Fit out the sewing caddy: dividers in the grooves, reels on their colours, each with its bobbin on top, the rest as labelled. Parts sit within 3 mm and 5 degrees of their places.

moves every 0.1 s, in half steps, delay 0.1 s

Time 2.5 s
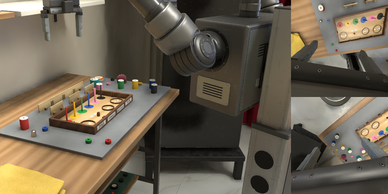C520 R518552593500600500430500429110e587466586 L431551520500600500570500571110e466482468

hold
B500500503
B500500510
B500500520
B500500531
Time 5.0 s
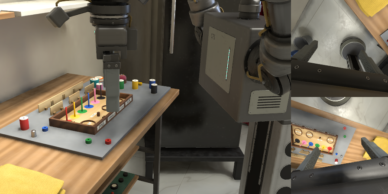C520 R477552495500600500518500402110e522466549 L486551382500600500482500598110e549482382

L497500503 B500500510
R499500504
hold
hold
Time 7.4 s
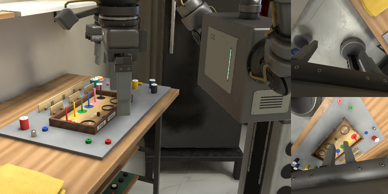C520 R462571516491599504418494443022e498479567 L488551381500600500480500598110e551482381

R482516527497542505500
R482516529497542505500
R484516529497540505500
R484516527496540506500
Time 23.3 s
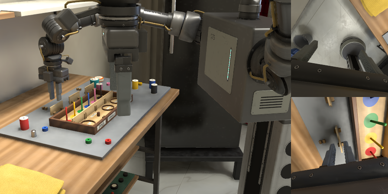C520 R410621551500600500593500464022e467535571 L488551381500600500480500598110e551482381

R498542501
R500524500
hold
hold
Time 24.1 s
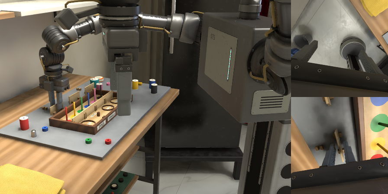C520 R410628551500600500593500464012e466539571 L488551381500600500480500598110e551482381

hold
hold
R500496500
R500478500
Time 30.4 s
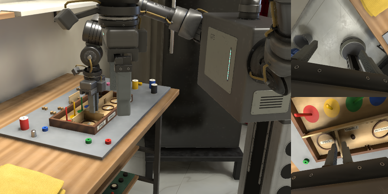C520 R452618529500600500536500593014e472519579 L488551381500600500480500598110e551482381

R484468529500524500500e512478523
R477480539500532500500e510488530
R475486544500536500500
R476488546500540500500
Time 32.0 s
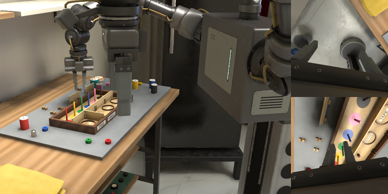C520 R432611563500600500599500516022e478520600 L488551381500600500480500598110e551482381

R476506546501538502500
R475508544501538502500
R473508545500540500500
R475512544500540500500
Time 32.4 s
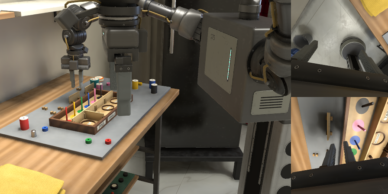C520 R427612573500600500599500488022e478524602 L488551381500600500480500598110e551482381

R477518544500538500500
R479522537501530502500
R484526527501522502500
R491522516500514500500
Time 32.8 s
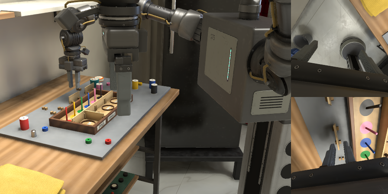C520 R422617580499600500594501467022e477528604 L488551381500600500480500598110e551482381

R496512508
hold
hold
hold
R500520500
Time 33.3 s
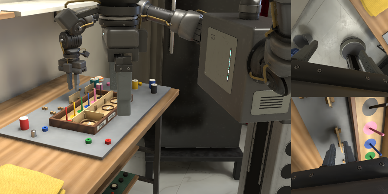C520 R422618581500600500593500464022e476529603 L488551381500600500480500598110e551482381

R500542500
R501550502
R500542500
R500524500
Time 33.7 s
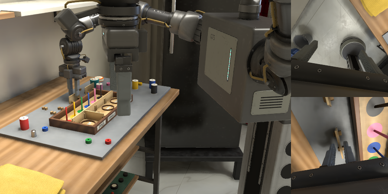C520 R422627581500600500593500464022e475535603 L488551381500600500480500598110e551482381

R502508499501500502500
hold
R500500500500500500478
hold
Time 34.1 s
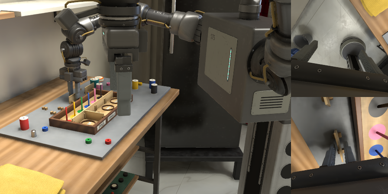C520 R422628581499600500593501464022e475535604 L488551381500600500480500598110e551482381

R500500500
hold
R500496500
R500486500
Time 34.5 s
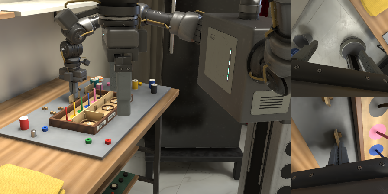C520 R422628581500600500593500464003e475535603 L488551381500600500480500598110e551482381

R500474500501500502500
R502464499503500508500
R502460499506498513500
R505456496505496509500
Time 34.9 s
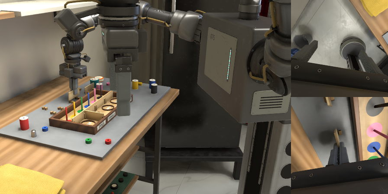C520 R422622581496600501593504464003e476533605 L488551381500600500480500598110e551482381

R508452493501490504500
R516452486502480499500
R525458479501470497500
R531466473501464497500
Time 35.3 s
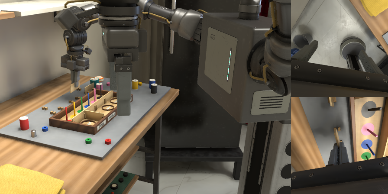C520 R425612579493600503597507477003e479525607 L488551381500600500480500598110e551482381

R532474470501462497500
R532480470501460497500
R532484470501460496500
R533490472503460495500
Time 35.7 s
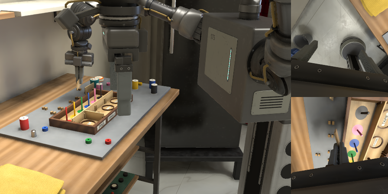C520 R431608573494600502600506501003e481522608 L488551381500600500480500598110e551482381

R533492472501462497500
R533494472501462497500
R531494473501462497500
R531498473501462497500
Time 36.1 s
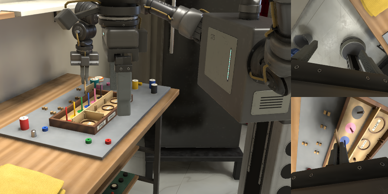C520 R438606567496600502595503531003e482519608 L488551381500600500480500598110e551482381

R533498472501462497500
R533500472499462498500
R532502470499460498500e499488492
R531504473499460498500
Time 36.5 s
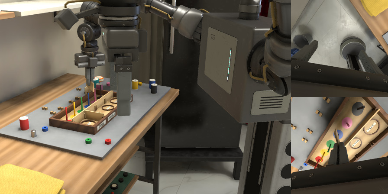C520 R445606561497600501583502556003e482518607 L488551381500600500480500598110e551482381

R531504473501462497500
R533508472501462496500
R532510470499462496500
R532512470499460498500
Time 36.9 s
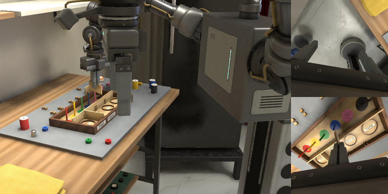C520 R450608556498600501567500574003e481517605 L488551381500600500480500598110e551482381

R531514473499462498500
R531518473499462498500
R530524475499466498500
R523528480499472498500
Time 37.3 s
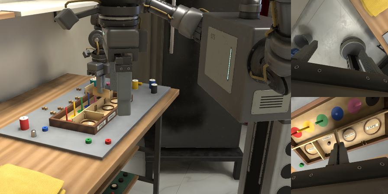C520 R457611551499600500545500589003e480518603 L488551381500600500480500598110e551482381

R514528487499482498500e491508486
R506518494500490500500
hold
R502500499
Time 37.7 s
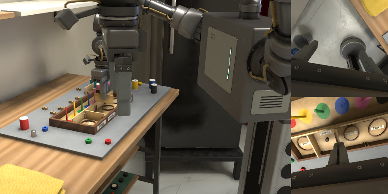C520 R459616548500600500534500594003e478519600 L488551381500600500480500598110e551482381

hold
hold
R500502500
R502506499
R502510499
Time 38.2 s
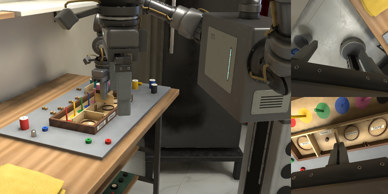C520 R459616548500600500534500594003e478519600 L488551381500600500480500598110e551482381

R503512501
R499512503
R496512501
R496512501
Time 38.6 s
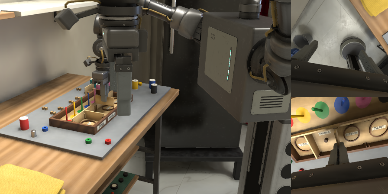C520 R460618548500600500534500594003e477521600 L488551381500600500480500598110e551482381

R500512500
R502514499
R502516499
R500520500
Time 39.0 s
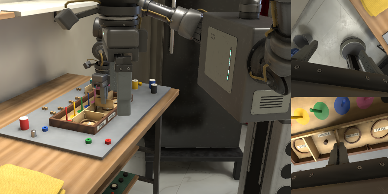C520 R459621548500600500534500594003e476523600 L488551381500600500480500598110e551482381

R500524500
R500524500
R500518500
hold
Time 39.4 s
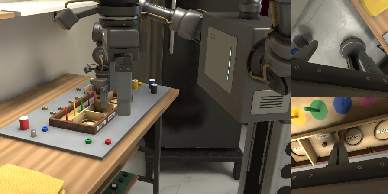C520 R459625548500600500534500594003e475526599 L488551381500600500480500598110e551482381

hold
R500502500500500500511
hold
hold
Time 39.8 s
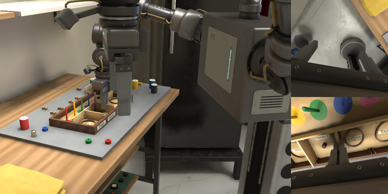C520 R459626548500600500534500594014e475527599 L488551381500600500480500598110e551482381

hold
R500496500
R500478500
R501458502
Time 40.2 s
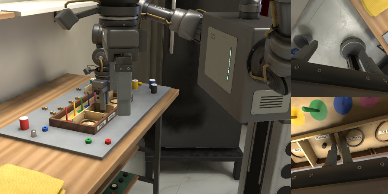C520 R459625548500600500534500594014e475526599 L488551381500600500480500598110e551482381

R500450506500504500500
R498454511500510500508
R490466527500520500500
R484476539500528500500e521484531
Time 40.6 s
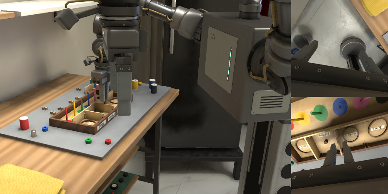C520 R458616551499600500540500591022e478521603 L488551381500600500480500598110e551482381

R481484549500534500500
R478488554500538500500
R479490556500540500500
R481494555500540500500
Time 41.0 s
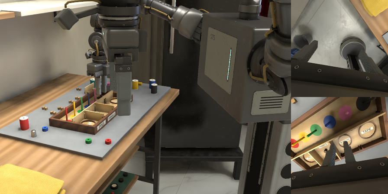C520 R454613561500600500562500578022e483520610 L488551381500600500480500598110e551482381

R479494556501540502500
R478496554501538502500
R478496554501538502500
R478498554500538500500
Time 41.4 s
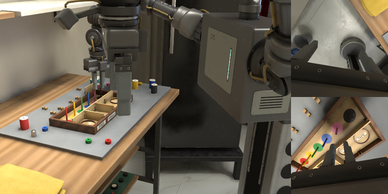C520 R450612572499600500581501558022e486522617 L488551381500600500480500598110e551482381

R479498556500540500500e513504521
R478500554500540500500e513504521
R478500554501538502500e513504519
R481502555501538502500
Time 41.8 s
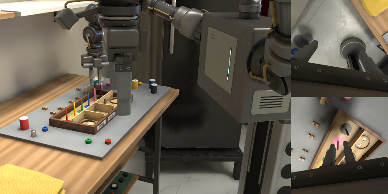C520 R446612582499600500593501536022e489523620 L488551381500600500480500598110e551482381

R480502553500538500500
R481504555500540500500
R479504556500540500500
R479504556501540502500
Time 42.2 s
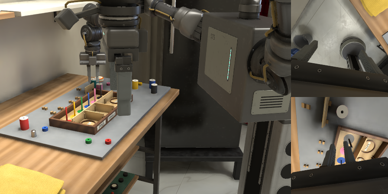C520 R441613595499600500600501506022e491526625 L488551381500600500480500598110e551482381

R478506554501538502500
R478508554501538502500
R478510554500538500500
R481512551500536500500
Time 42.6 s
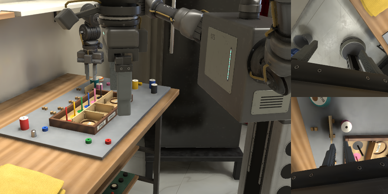C520 R437614604498600500598502482022e492528627 L488551381500600500480500598110e551482381

R484514539500528500500
R490516527501520502500
R494510515
R497504505500504500500
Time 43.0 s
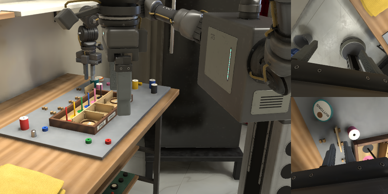C520 R434617612498600501593502464022e492531627 L488551381500600500480500598110e551482381

R500500500
hold
hold
R499522498e491504492
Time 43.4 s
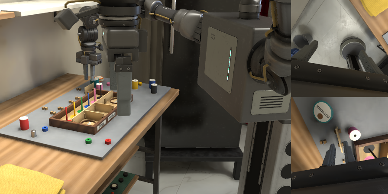C520 R434617612498600500593502464022e492531627 L488551381500600500480500598110e551482381

R499546498499500498500
R499556498
R498548501
R500528500
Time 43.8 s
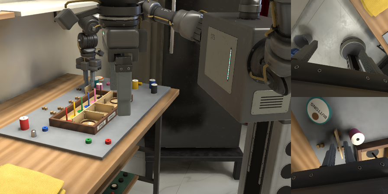C520 R434626612500600500593500464022e490534626 L488551381500600500480500598110e551482381

hold
hold
R500498500500500500478
hold
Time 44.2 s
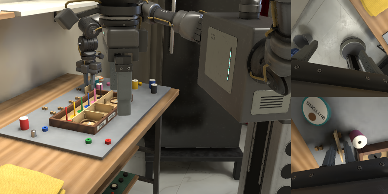C520 R434628612499600500593501464022e489536626 L488551381500600500480500598110e551482381

hold
hold
R500498500
R500486500501500502500
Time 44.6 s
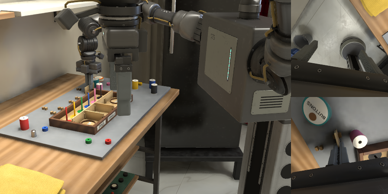C520 R434628612500600500593500464003e489536626 L488551381500600500480500598110e551482381

R499472498502500506500
R499462498504500511500
R502460499508498516500
R505456496506494513500
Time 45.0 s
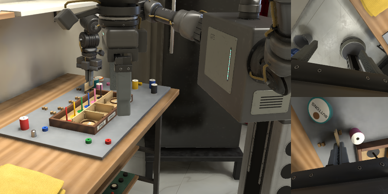C520 R434621611492600503593508464003e493533629 L488551381500600500480500598110e551482381

R509454490503490503500
R514454480501480497500
R521458470501470497500e511470501
R526466464503464497500
